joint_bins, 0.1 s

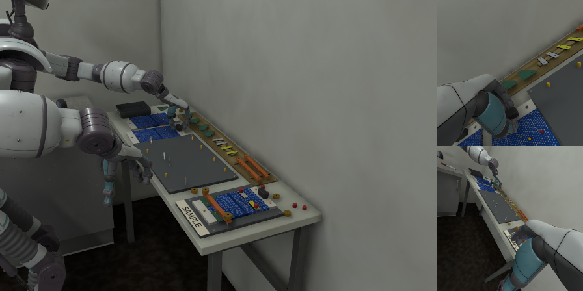R joints 97 132 -86 134 120 -46 -47, 297 -531 195, 0 0 -100, 83 56 0, 119, tips 21 -14 152, 30 130 154, 6 130 155. L joints 78 52 -66 108 38 -67 55, 749 226 21, -1 0 -100, -100 3 1, 29, tips 22 -34 153, 30 -83 154, 6 -82 155. Torso joints 464. Base. Camera 49 -1585 824, 41 81 -42, 90 -44 2

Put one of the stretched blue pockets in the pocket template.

128 128 128 128 128 128 128 255 128 128 128 128 128 128 128 128 128 128 128 128 128 128 128 128 21 128 126 128 128 131 128 128 131 128 128 128 128 128
